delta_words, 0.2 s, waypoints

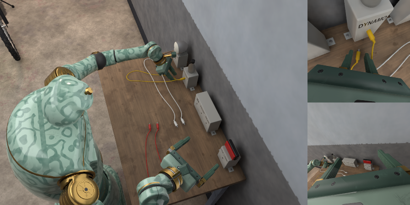R 145 793 331, 71 25 66, 67 4 -74, 110. L 111 1198 966, 56 81 -18, -32 1 -95, 34. Base. Camera 1226, 0 84 55, 100 0 0

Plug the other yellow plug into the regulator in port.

R right 0 L down 10 tipaway 0 B500500500
